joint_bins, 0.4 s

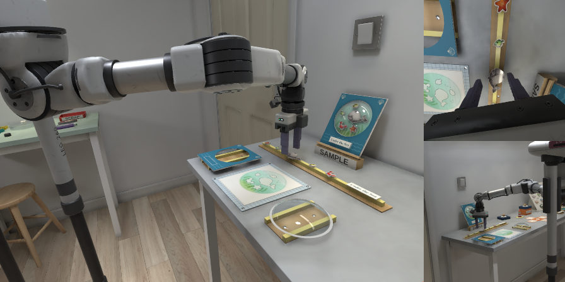R joints 13 94 -103 72 -82 80 -71, 816 234 48, -1 0 -100, 78 62 0, 55. Torso joints 655. Base. Camera 564 -495 357, 0 94 -34, 100 -3 -8

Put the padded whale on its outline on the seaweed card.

127 126 126 126 124 123 131 127 128 128 128 128
